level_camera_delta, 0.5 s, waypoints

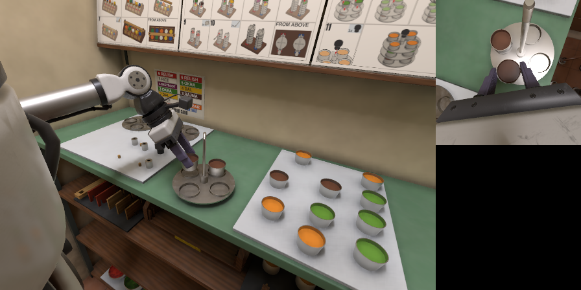R -62 296 472, 54 84 1, 1 0 -100, 48. Camera 364, 2 48 88, 100 -5 0

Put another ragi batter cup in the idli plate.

R500517499500500500492
